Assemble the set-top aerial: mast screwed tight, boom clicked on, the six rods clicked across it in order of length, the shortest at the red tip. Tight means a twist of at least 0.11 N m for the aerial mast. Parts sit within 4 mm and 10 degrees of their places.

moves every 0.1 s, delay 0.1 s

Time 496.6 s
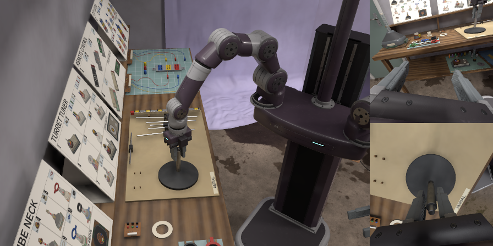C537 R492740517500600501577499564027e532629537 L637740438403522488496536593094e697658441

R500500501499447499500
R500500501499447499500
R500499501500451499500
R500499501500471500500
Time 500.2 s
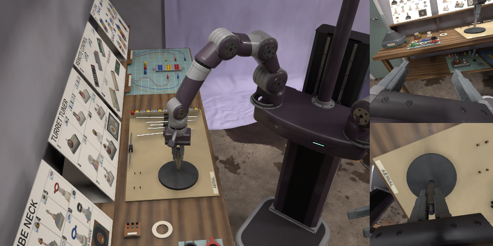C537 R492740517500600500401500514017e531629538 L637740438403522488496536593094e697658442

R500499502501549500510
R500499502501528500500
R500499502501502500500
R500499501501476500500
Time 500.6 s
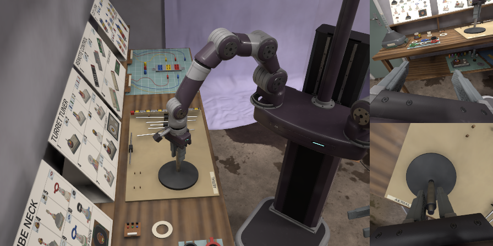C537 R492740518500600500430500572027e531629538 L637740438403522488496536593094e697658442

R500500501500457500500
R501500501499448499500
R501499501499447499500
R500499501500448499500
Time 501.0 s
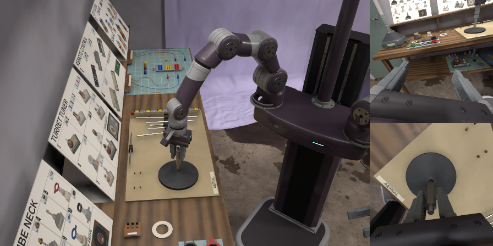C537 R492740518500600501403500524027e531629537 L637740438403522488496536593094e697658441

R500499501500448499500
R500500501499447499500
R500500501499447499500
R500499501499448500500
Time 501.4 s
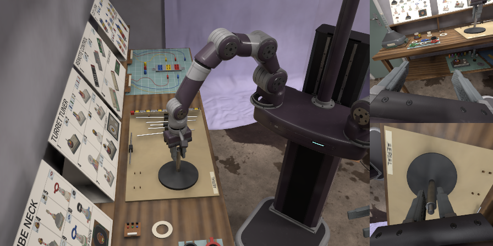C537 R492740517500600501416501446027e531629537 L637740438403522488496536593094e697658441

R501499501499448500500
R501499502500447499500
R500499501500447499500
R500500501500448499500
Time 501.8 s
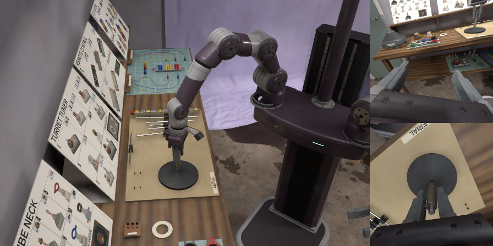C537 R492740518500600501482501402027e531629537 L637740438403522488496536593094e697658441

R500500501500447499500
R500499501499447499500
R500499501499448499500
R501499501500448500500
